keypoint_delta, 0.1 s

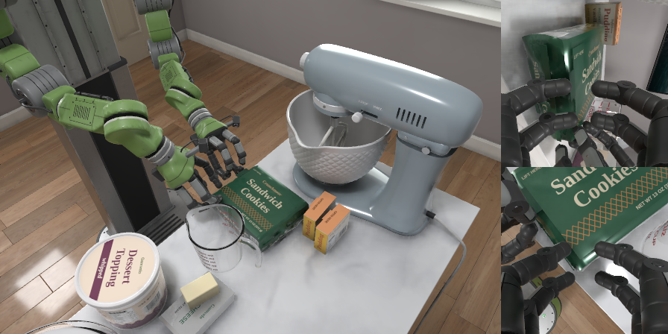R -124 628 561, 52 85 2, 9 -3 -100, 23, tips 19 -21 144, 18 18 144, -18 19 145, -18 -19 145. L -67 614 621, 54 34 -77, 20 -94 -27, 18, tips 18 13 131, 18 -20 133, -18 -14 130, -18 14 131. Camera 680, -4 70 72, 100 6 0

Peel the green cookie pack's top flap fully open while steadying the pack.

R500510501494504519497502477t498491504i500513503m500507502r500493502 L502482496497508502501492497t500496500i500504498m500504500r500495500
